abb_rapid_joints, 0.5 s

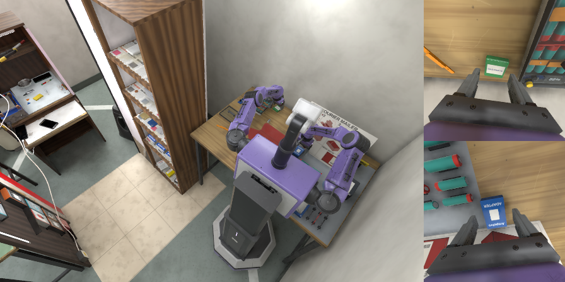R joints 120 -5 38 88 -30 -54 76, 481 2 185, 0 0 -100, 5 100 0, 76. L joints 102 21 25 48 -17 -43 -2, 729 319 184, 39 -9 -92, 21 98 0, 62. Torso joints 795. Base. Camera -521 -111 1442, 43 38 -82, 66 -75 0
T_ROB_R: MoveAbsJ [119.6,-4.7,37.9,88.2,-30.0,-53.8,75.8], vmax, fine, tool0;
T_ROB_R: g_MoveTo 76.5;
T_ROB_L: MoveAbsJ [101.9,21.1,25.4,47.6,-17.2,-42.7,-1.8], vmax, fine, tool0;
T_ROB_L: g_MoveTo 62.0;
Set_torso [794.6];
Set_base [0.0,0.0,0.0];

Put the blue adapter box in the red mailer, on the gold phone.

T_ROB_R: MoveAbsJ [115.8,-5.6,36.9,86.6,-32.9,-51.6,76.3], vmax, fine, tool0;
T_ROB_R: g_MoveTo 71.9;
T_ROB_L: MoveAbsJ [98.7,20.5,25.6,45.8,-17.6,-40.3,-3.1], vmax, fine, tool0;
T_ROB_L: g_MoveTo 59.0;
